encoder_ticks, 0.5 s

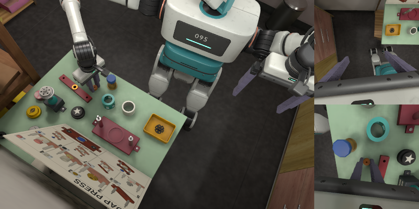R joints 111 79 -119 121 -90 81 -31, 362 -361 868, 0 0 -100, 95 -30 0, 24. L joints 157 41 -117 94 -41 107 -131, 350 225 1220, 0 0 -100, 0 -100 0, 128. Torso joints 328. Camera 745 -13 1758, -43 -5 -90, -36 92 12
3315,2942,698,3422,1021,2975,1692,24,3831,2512,715,3123,1582,3268,560,128,328

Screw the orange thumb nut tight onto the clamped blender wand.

3345,2945,732,3415,1056,3027,1623,0,3831,2512,715,3123,1582,3268,560,128,328
